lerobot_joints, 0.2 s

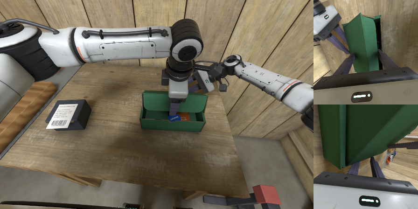R joints 73 27 -83 52 -45 67 7, 588 -50 57, -5 82 -57, 2 58 82, 36. L joints 93 7 -89 91 79 -90 -6, 477 -36 119, 26 0 -97, -97 0 -26, 89. Torso joints 316. Base. Camera 147 5 482, 65 4 -76, 6 -100 0
{"right_j1.pos": 73.1, "right_j2.pos": 27.3, "right_j3.pos": -83.0, "right_j4.pos": 51.8, "right_j5.pos": -45.4, "right_j6.pos": 66.9, "right_j7.pos": 6.9, "right_grip.pos": 29, "left_j1.pos": 93.5, "left_j2.pos": 7.4, "left_j3.pos": -88.9, "left_j4.pos": 91.4, "left_j5.pos": 78.6, "left_j6.pos": -89.6, "left_j7.pos": -6.4, "left_grip.pos": 70, "t1.pos": 316.5, "forward.pos": 0.0, "left.pos": 0.0, "turn_left.pos": 0.0}

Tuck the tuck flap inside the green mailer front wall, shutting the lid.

{"right_j1.pos": 73.1, "right_j2.pos": 27.0, "right_j3.pos": -83.0, "right_j4.pos": 51.2, "right_j5.pos": -45.3, "right_j6.pos": 67.2, "right_j7.pos": 6.7, "right_grip.pos": 28, "left_j1.pos": 92.8, "left_j2.pos": 6.7, "left_j3.pos": -88.6, "left_j4.pos": 88.6, "left_j5.pos": 80.4, "left_j6.pos": -90.1, "left_j7.pos": -8.6, "left_grip.pos": 69, "t1.pos": 316.2, "forward.pos": 0.0, "left.pos": 0.0, "turn_left.pos": 0.0}
